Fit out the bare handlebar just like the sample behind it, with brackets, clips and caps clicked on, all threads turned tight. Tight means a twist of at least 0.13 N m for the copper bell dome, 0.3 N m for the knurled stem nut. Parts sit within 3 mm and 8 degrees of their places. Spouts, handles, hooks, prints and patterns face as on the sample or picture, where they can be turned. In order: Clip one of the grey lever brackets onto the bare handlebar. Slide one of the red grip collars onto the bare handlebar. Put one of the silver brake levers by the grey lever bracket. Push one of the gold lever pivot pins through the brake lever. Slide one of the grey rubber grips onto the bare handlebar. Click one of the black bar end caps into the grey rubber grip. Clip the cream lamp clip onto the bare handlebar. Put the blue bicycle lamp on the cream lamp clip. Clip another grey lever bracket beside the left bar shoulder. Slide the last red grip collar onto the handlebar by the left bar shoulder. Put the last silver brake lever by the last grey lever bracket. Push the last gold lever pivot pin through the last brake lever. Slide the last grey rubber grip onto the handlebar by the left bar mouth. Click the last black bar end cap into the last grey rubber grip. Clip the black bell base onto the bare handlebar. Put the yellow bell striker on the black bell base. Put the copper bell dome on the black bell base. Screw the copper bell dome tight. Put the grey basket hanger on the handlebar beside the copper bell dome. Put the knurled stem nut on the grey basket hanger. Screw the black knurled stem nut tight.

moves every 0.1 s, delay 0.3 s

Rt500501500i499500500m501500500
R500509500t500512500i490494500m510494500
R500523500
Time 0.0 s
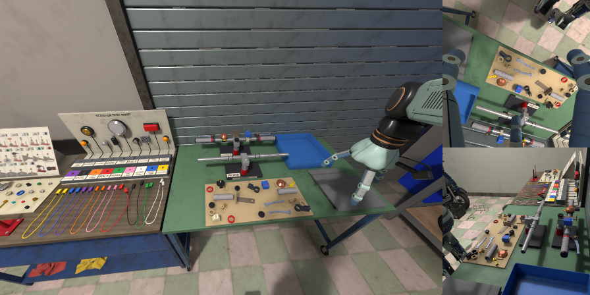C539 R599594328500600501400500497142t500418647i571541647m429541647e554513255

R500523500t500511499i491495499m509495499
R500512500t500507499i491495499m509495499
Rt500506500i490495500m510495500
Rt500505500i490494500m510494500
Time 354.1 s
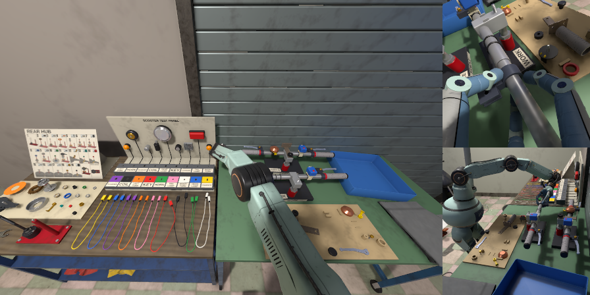C539 R546657381583548472445563445029t500471647i517509647m484509647e521592324

R509501500501500500500t500507498i494497496
Ri495496497
Ri495494497m505495497
Ri495494497
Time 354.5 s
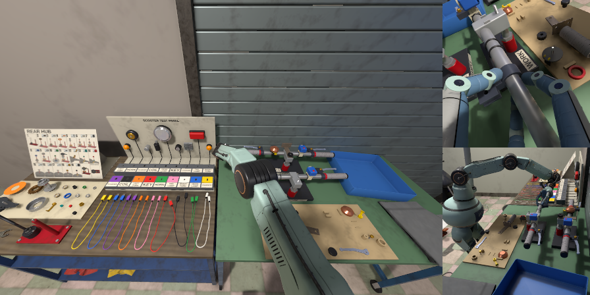C539 R550657381583549473445564446026t500471647i514509647m486509647e523588324

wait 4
Rt500504499
Rm504495497
hold
hold
R504501499499500500500
R504501500498500500500
R504501500497501500500i496494497
R504501499497501500500
hold
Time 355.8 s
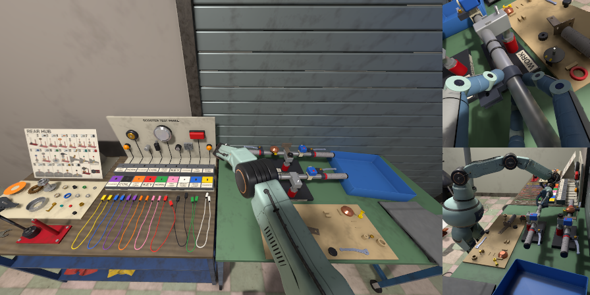C539 R551657381583548474446564446025t500472646i514509647m486509646e523588324

hold
R503502500498500501500
R503502500497500501500
R503501499497500500500
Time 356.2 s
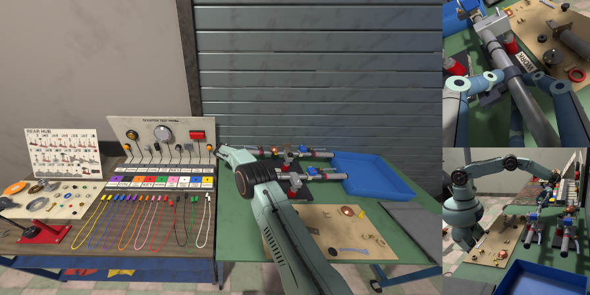C539 R551657381583547472446563444025t500473646i514509647m486509646e523590324

R503501499497500500500
hold
hold
R506502500
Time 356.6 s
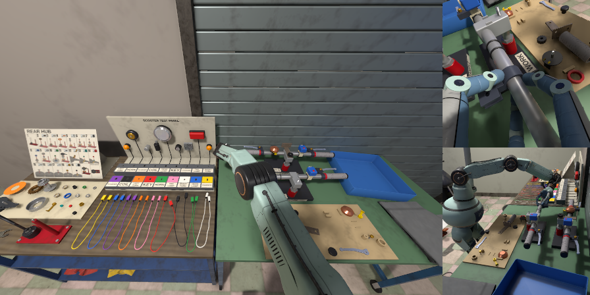C539 R551657381584546470446561442025t500473646i514509647m486509646e523591325

R509502500
R511502500
R513502500i495492497m506496497
Rt500503500i495494498
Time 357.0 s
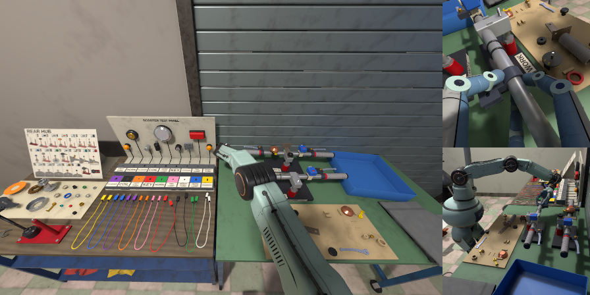C539 R552657381584546470446560441025t500473645i514510646m485509646e524592325

hold
R511503499
hold
hold
R513503499
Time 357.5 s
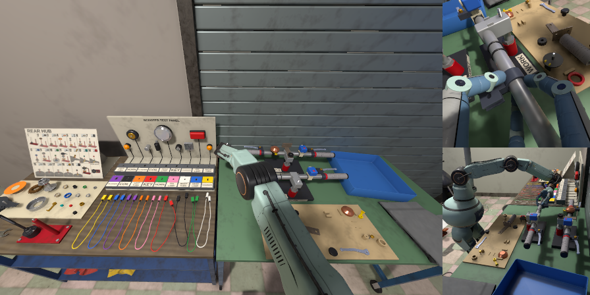C539 R553657381583546470446560441024t500476645i513513646m485510647e525592325

R515503499
R515503499
R515504499
hold
hold
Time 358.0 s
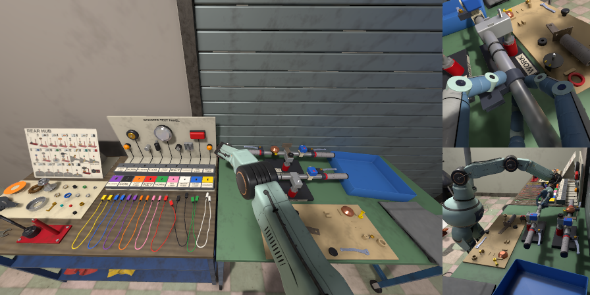C539 R553657381583546470446560441025t500476644i513514646m485511647e525591325

R506504499
R499504498
R499503498
Ri495494498m506496498
hold
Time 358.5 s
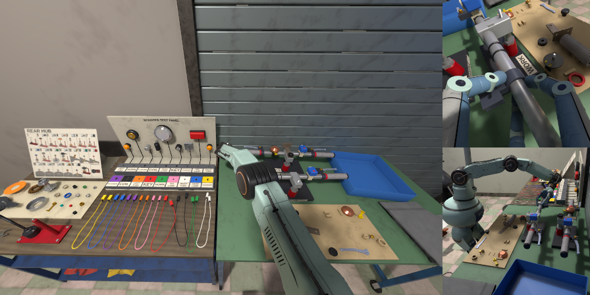C539 R553657382583546470446560441025t500476644i513514646m485511647e525592325

hold
R500500500500500500500
R500500500
hold
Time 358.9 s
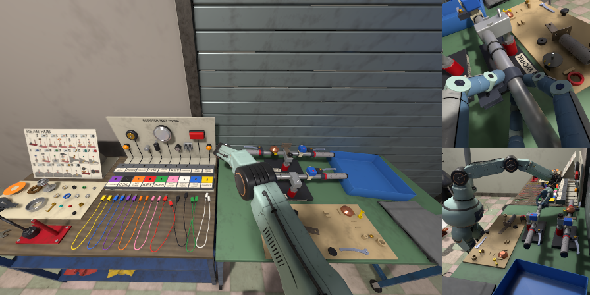C539 R551657381584546470446560441025t500474645i513511647m485509647e523592325

hold
Ri496496497m505497497
Rt500501500i498498499m502499499
Rt500499500i501500500m499500500
Rt500497500i502501500m498501500
Rt500495500i504502500m496502500
Rt500490500i513507499m487508499
Rt500490501i512505500m489506499
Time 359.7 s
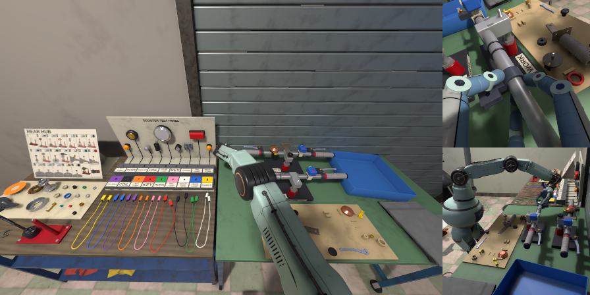C539 R551657381584546470446560441027t500473646i514511647m483509648e523592325

Rt500497501i509503500m493505499
Rt500504501
R492496503t500506500
R481491507
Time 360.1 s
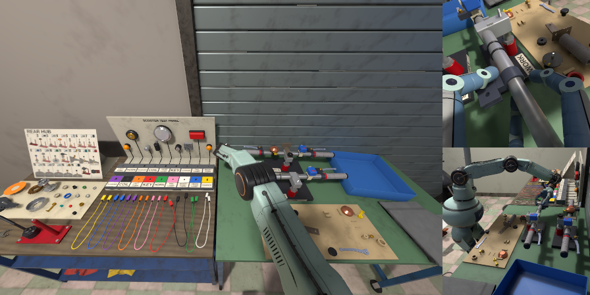C539 R551657381584546470446560441049t500463646i525516647m473515647e523592325

R475489509
R476488509
R485492505
R494497502499500500500
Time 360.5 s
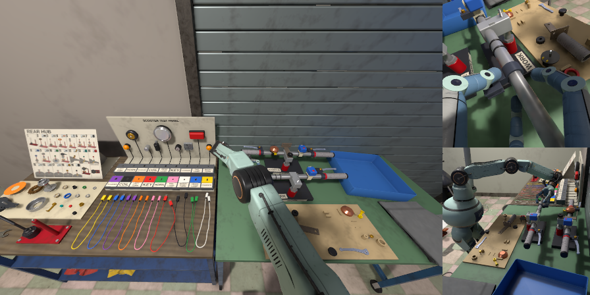C539 R546654383584546470446560441047t500468646i527516647m473516646e521595325

hold
hold
hold
Rt500495502i505502501m496502502
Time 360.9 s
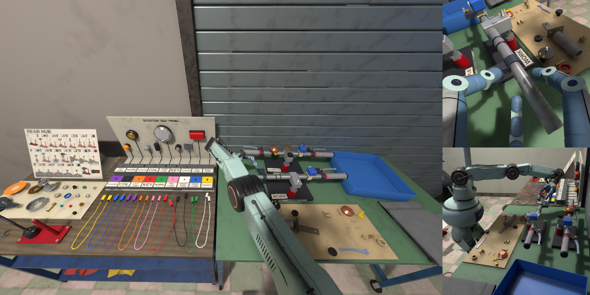C539 R540652385583546470446560441047t500468646i527516647m473516646e518607324

Rt500480505i517509504m483509504
Rt500467504i532518503m468518503
Rt500458499i537522499m462521499
Rt500469496i529517496m471517496
Rt500482496
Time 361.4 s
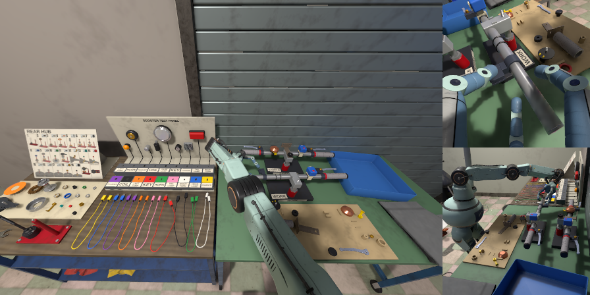C539 R541652385583546470446559441069t500456650i537521650m464521650e518608324

Rt500493497
Ri502501499m498501499
Rt500503499i498498499m502498499
R495498498500500502500t500515500i490494500m510494500
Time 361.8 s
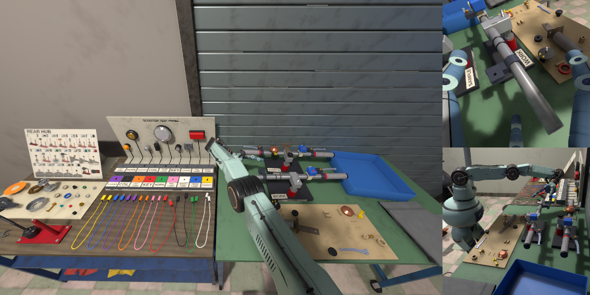C539 R541652385583546470446559441142t500419648i570541647m430540647e518608324

R489496496499500504500t500514500
R484494494499499506500t500510500i491495500m510495500
R480494493498498508500t500505500i491495500m509495500
R478493492498497511500t500504500i491495500m509495500
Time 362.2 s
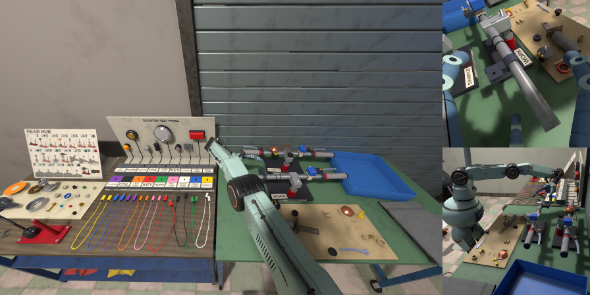C539 R540651385583547470445559441138t500423647i567538647m433538647e518606324

R478494490497497512500t500504500i491495500m509495500
R481495487497497512500t500505500i491495500m509495500
R485498485497496513500t500507500i491495500m509495500
R490500482498496513500t500508500i491495500m509494500
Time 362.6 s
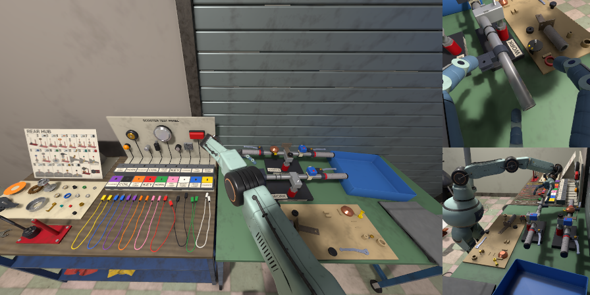C539 R532649382578555471441551437112t500435647i555532647m445532647e515595322

R495502481498496513500t500508500i491494499m510494499
R499504481498496513500t500508499i490494495m510494494
R502506482498496513500t500508500i490494491m511494490
R504506482499496512500t500508500i488493487m511494487
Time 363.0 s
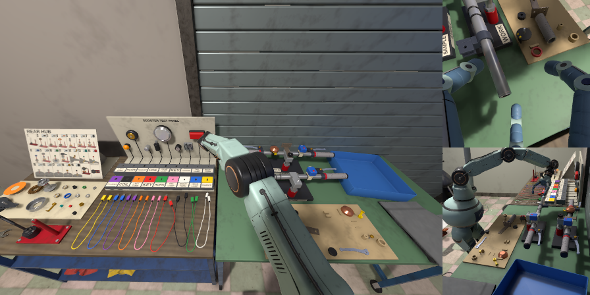C539 R524649374567569473436535431088t500444647i543525647m457525647e516577318

R505506482499495512500t500512494i490494490m510494491
R505506482499495513500t500512490i497498494m503498495
R505506483499495513500t500512488i497499498m503498498
R506506484500495512500t500511492i498499499
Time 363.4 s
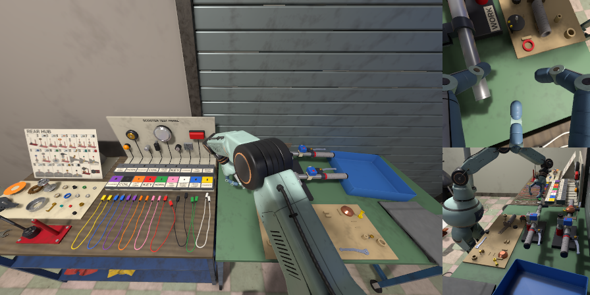C539 R525652366555580476436522426059t500454647i529517636m471517636e520561313

R507507484500494512500t500508500i492496497m507496497
R508507485500494512500t500498503i498499500m501500500
R510507485500494512500t500498498
R512508486500494511500t500499496
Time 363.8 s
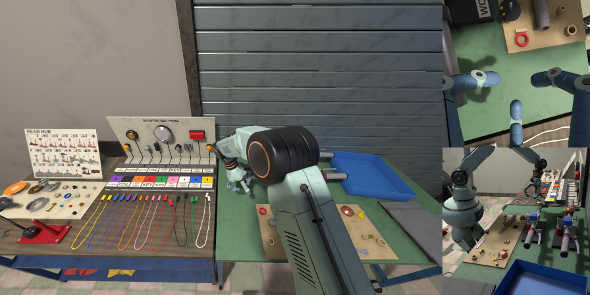C539 R527655359542588479440510421043t500470634i525515633m475514632e526549308

R513508488501494511500t500503496
R515509489501494512500t500501499m500499500
R518509490501494512500t500503499i493496497m507496497
R520509492502493511500t500502500i501500500m500500501
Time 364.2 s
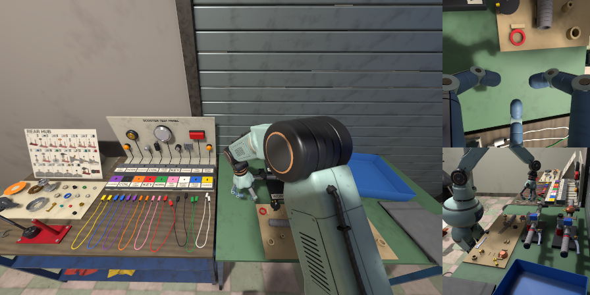C539 R531659353528594483447500415041t500469633i523514632m476514632e532542303

R521510493502493511500m499501501
R522510494502494511500
R522511495503494510500
R520511495502495508500
